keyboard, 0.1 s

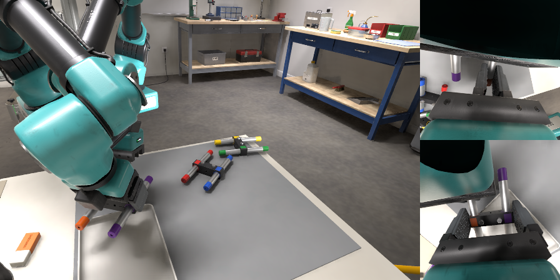R -158 328 361, 9 89 44, 98 1 -21, 80. L -178 330 418, -3 98 -20, -98 1 20, 14. Camera 398, 2 49 87, 100 -4 0

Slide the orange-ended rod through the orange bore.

R> x10 L> z26
